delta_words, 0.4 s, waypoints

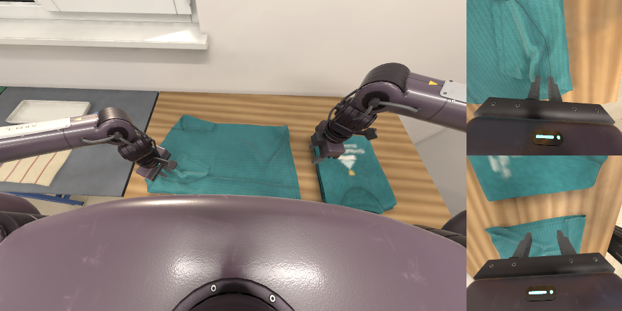R 293 502 252, 0 100 0, -6 0 -100, 51. L -269 586 210, 0 100 0, -40 0 -92, 15. Base. Camera 665, 0 90 44, 100 0 0

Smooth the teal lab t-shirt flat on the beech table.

R right 0 tipaway 0 L right 23 up 10 away 49 B500500500
